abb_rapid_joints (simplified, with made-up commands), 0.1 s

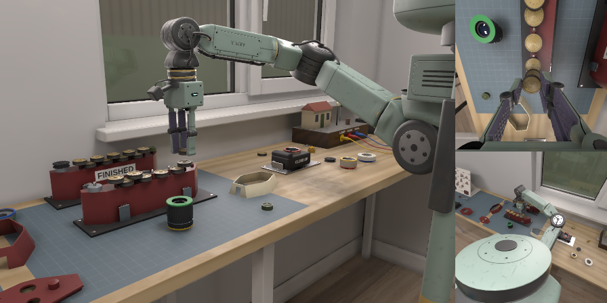R joints 1 115 -82 89 -65 98 -11, 578 380 917, -1 -1 -100, 98 21 -1, 31. Torso joints 525. Base. Camera -202 725 1113, 84 -49 -24, -51 -86 0
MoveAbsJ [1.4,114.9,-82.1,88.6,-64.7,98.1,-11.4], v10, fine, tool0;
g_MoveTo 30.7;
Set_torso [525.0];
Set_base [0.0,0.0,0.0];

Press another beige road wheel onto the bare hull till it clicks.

MoveAbsJ [-3.8,114.5,-84.1,84.6,-65.9,97.5,-10.8], v300, fine, tool0;
g_MoveTo 0.3;
Set_base [-0.1,-0.1,0.0];
